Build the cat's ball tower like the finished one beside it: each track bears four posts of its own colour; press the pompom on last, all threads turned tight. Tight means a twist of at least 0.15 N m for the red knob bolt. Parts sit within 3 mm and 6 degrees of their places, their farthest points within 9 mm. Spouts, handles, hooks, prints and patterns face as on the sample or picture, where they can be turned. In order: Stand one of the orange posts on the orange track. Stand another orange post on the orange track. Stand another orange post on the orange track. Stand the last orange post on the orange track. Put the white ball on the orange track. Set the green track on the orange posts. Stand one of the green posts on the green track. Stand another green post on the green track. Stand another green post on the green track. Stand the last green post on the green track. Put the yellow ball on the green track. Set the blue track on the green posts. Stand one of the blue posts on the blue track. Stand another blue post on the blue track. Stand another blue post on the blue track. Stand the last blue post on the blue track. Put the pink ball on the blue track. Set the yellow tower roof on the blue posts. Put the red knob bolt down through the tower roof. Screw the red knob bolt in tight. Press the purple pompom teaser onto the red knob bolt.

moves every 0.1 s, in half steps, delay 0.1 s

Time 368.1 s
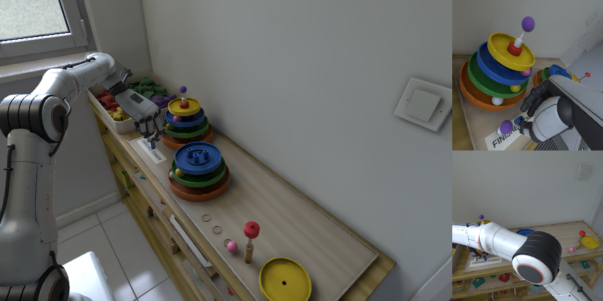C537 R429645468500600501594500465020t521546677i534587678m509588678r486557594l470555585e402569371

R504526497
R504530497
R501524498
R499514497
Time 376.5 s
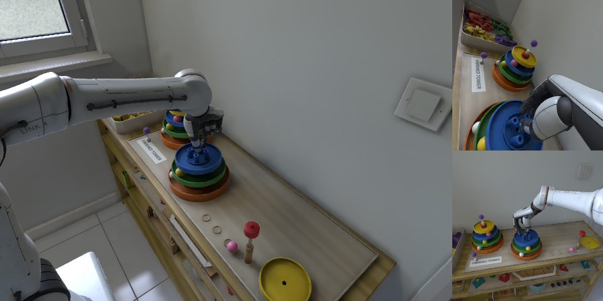C537 R480626428500600500512500599009t521551676i534579677m508585677r486561580l469560572e413545318

R504444484501520498500t501487501i500515501m500511501r500495505l500498504
R505454478501530498500m500507501r500498508l501498508
R505466473500534500500r500500506l501500505
R507478470499538497500r500499504l501500503
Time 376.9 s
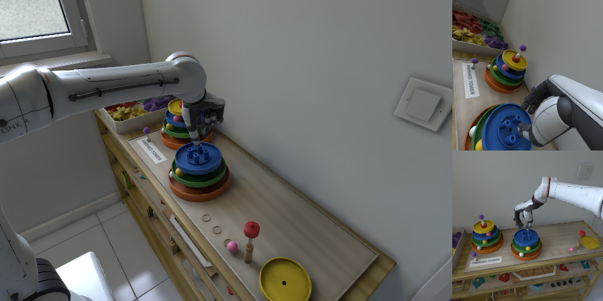C537 R481615425501600501528499596034t521539676i534594678m508595678r486557587l469557579e408545312

R509486466499540497500r500500503l500500502
R509490466499538497500r500500503l500500502
R510492464499538497500r500500503l500500502
R509496466499538497500r500500503l500500502
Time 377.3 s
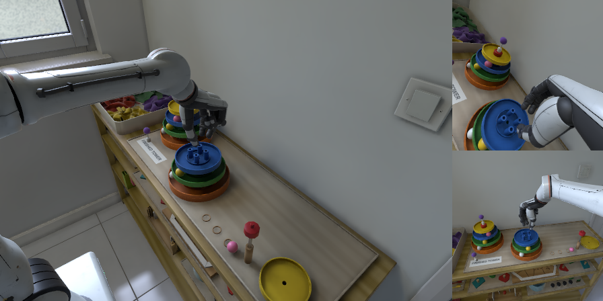C537 R483612418502600500555499584035t521538676i534594678m508595678r486557591l469557582e403545306

R507498465497538496500
R509500466497538496500l501499501
R510500464499538497500l501499501
R510502464499538497500
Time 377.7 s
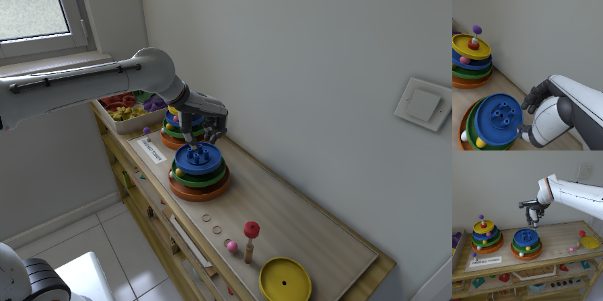C537 R486612411504600500577497564035t521538676i534594678m508595678r486557594l470556584e400545301

R508502464496538498500
R510502464496538498500
R510500464496538498500
R509500466496538498500
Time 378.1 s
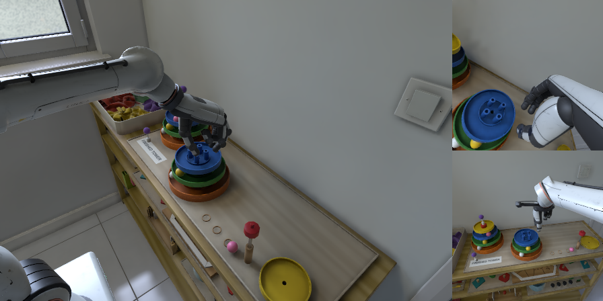C537 R488612403505600499592496539035t521538676i534595678m508595678r486557594l470556584e399545300

R509502466498538499500
R509502466498538499500
R510502464496540498500
R510502464496540498500
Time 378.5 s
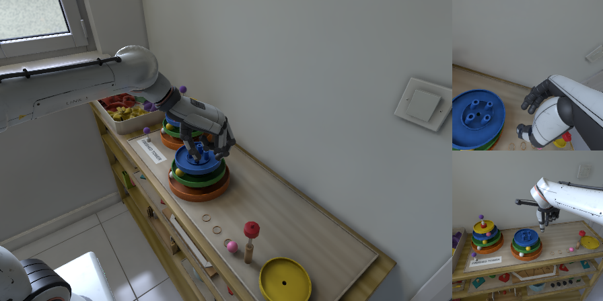C537 R490612396505600497599495511035t521538676i534595678m508595678r486557594l470556584e400545301

R511502467496538498500
R511502467498538499500
R510504464498538499500
R510502464496538500500
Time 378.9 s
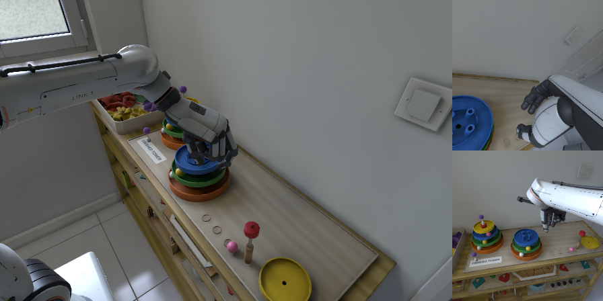C537 R492612389506600496598493482035t521538676i534595678m508595678r486557594l470556584e402545304

R510502464496540500500
R510502464498540499500
R510502464498538499500
R509502466497538501500
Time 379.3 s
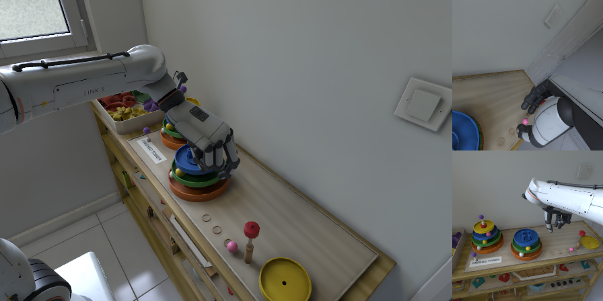C537 R494612382506600494590492457035t521538676i534595678m508595678r486557594l470556584e404545307

R511504467497538501500
R512502465498540499500
R510502464498540499500
R510502464497538501500
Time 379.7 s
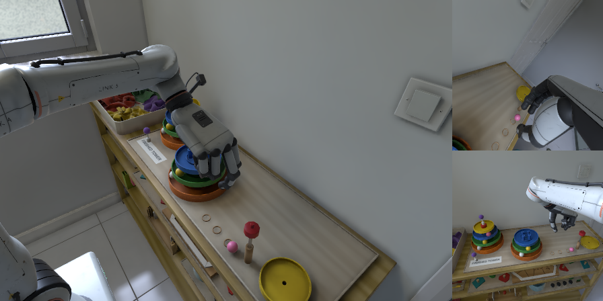C537 R497612374505600493571491430035t521538676i534595678m508595678r486557594l470556584e408545313

R510504464497538501500
R510506464498538499500
R511506467498538499500
R512508465497540501500
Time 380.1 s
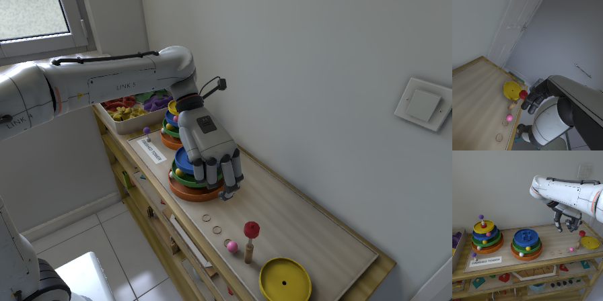C537 R499613367504600491551490415035t521538676i534595678m508595678r486557594l470556584e411545317

R511514467497540501500
R512518470498540499500
R511520472498538499500
R511524474500538500500
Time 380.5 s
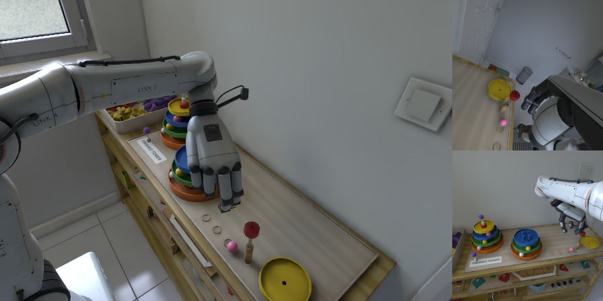C537 R501616360503599490520489403035t521538676i534595678m508595678r486557594l470556584e418547323

R510526478500538500500
R509530482498538499500
R509530484499538497500
R508532489501538498500
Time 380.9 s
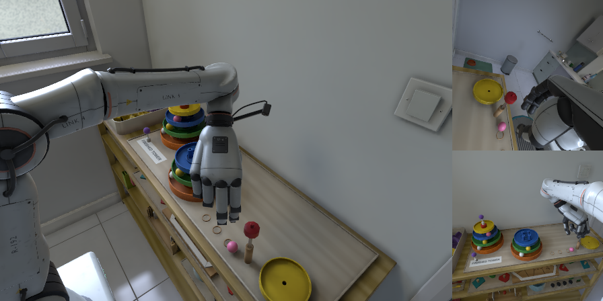C537 R504622356500599489491489401035t521538676i534595678m508595678r486557594l470556584e426549328

R507532490501538498500
R506534492500538500500
R506534494500538500500
R507544495501534498500
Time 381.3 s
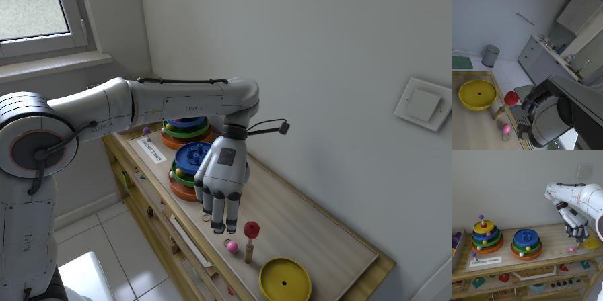C537 R505628354499599489466489407035t521538676i534595678m508595678r486557594l470556584e432551330

R511560492501522498500
R509568491500512500500
R508560493
R505542496
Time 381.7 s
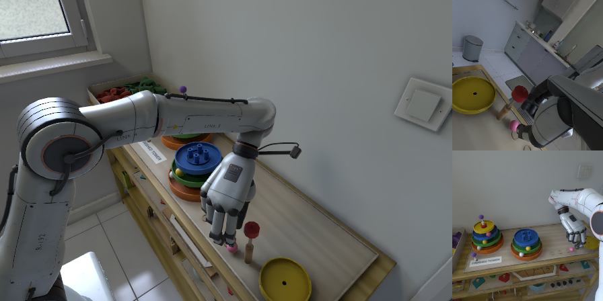C537 R507641353497599489449489415035t521538676i534595678m508595678r486557594l470556584e439555333

R501516498
hold
hold
hold
